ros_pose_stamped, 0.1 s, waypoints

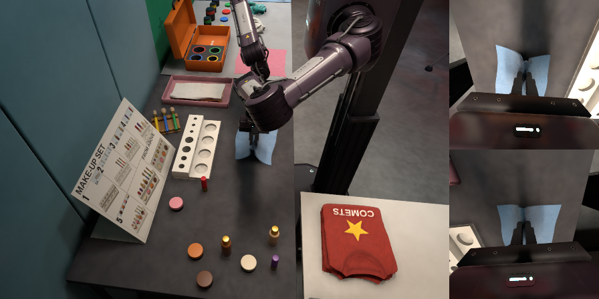R 286 -54 76, 0 1 -100, -98 18 0, 6. L 316 118 75, 0 -1 -100, 98 -18 0, 7. Base. Camera 422 955 963, 1 -67 -74, -100 2 -3
right_pose: {position: {x: 0.2860, y: -0.0537, z: 0.0759}, orientation: {x: -0.640, y: 0.769, z: 0.002, w: 0.004}}
right_gripper: {position: 0.0055}
left_pose: {position: {x: 0.3164, y: 0.1184, z: 0.0752}, orientation: {x: 0.767, y: 0.641, z: -0.002, w: 0.002}}
left_gripper: {position: 0.0070}
base: {forward: 0.0000, left: 0.0000, turn_left: 0.000}

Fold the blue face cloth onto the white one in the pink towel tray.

right_pose: {position: {x: 0.2862, y: -0.0535, z: 0.1083}, orientation: {x: -0.637, y: 0.771, z: 0.001, w: 0.003}}
right_gripper: {position: 0.0071}
left_pose: {position: {x: 0.3162, y: 0.1192, z: 0.1071}, orientation: {x: 0.768, y: 0.640, z: -0.001, w: 0.000}}
left_gripper: {position: 0.0076}
